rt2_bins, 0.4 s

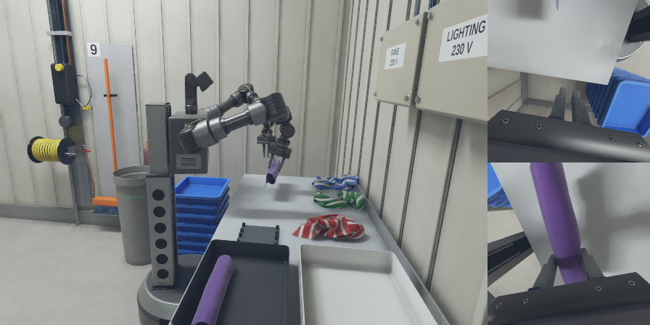R 475 -78 127, -25 8 -96, 92 -28 -27, 44. L 476 204 127, 0 0 -100, -96 29 0, 13. Base. Camera 176 -1615 558, 9 96 -25, 100 -9 1

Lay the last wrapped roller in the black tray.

0 128 128 128 128 128 128 166 128 128 128 128 128 128 226 128 128 118
